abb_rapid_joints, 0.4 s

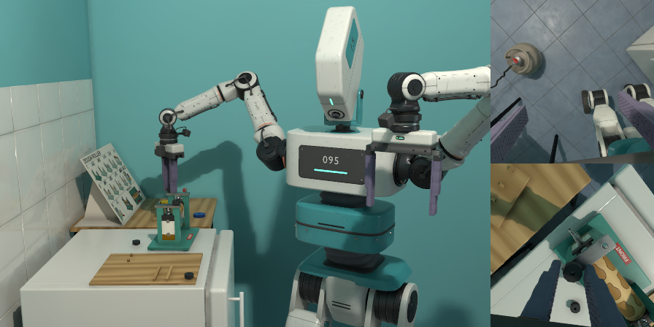R joints 35 146 -75 99 -47 67 147, 82 -657 169, 0 0 -100, 30 95 0, 34. L joints -12 137 35 111 -41 88 -141, 353 263 298, 0 0 -100, 0 -100 0, 128. Torso joints 353. Base. Camera 1494 613 607, -82 -55 -18, -55 83 -1
T_ROB_R: MoveAbsJ [35.3,146.0,-74.8,98.7,-47.4,66.9,147.3], vmax, fine, tool0;
T_ROB_R: g_MoveTo 33.8;
T_ROB_L: MoveAbsJ [-11.5,136.9,35.5,110.5,-41.4,87.7,-140.5], vmax, fine, tool0;
T_ROB_L: g_MoveTo 128.0;
Set_torso [353.2];
Set_base [0.0,0.0,0.0];

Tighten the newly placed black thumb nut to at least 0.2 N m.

T_ROB_R: MoveAbsJ [45.9,143.8,-73.0,99.0,-57.0,73.8,102.7], vmax, fine, tool0;
Set_base [-0.1,0.0,0.0];
